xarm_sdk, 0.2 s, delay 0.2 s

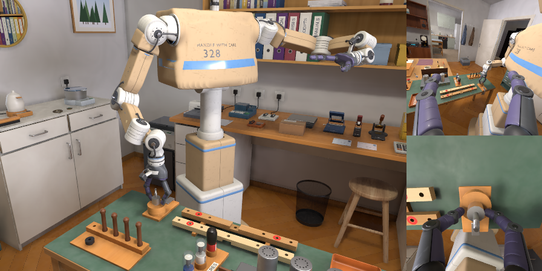R 198 -361 65, 1 -2 -100, -89 -45 0, 37, tips 0 -27 146, 0 26 146. L 373 293 557, 2 -100 -7, -97 -3 22, 126, tips 0 75 146, 0 -74 147. Base. Camera 1134 -741 666, -80 50 -33, 52 85 1
right.set_servo_cartesian([198.4, -361.1, 65.0, -180.0, -1.2, -63.2])
right.set_gripper_position(247)
right.move_thumb(0.0, -26.9, 145.8)
right.move_index(0.0, 26.3, 145.9)
left.set_servo_cartesian([373.4, 293.2, 556.6, 106.9, -76.6, -15.3])
left.set_gripper_position(850)
left.move_thumb(0.0, 74.6, 146.0)
left.move_index(0.0, -74.1, 146.5)
base.move(0.0, 0.0, 0.0)

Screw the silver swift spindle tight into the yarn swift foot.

right.set_servo_cartesian([195.9, -363.1, 64.2, -180.1, -0.2, -14.2])
right.set_gripper_position(251)
right.move_thumb(0.0, -26.9, 145.7)
right.move_index(0.0, 26.0, 145.9)
left.set_servo_cartesian([373.6, 293.3, 556.6, 107.2, -76.6, -15.6])
base.move(0.2, 0.0, 0.0)
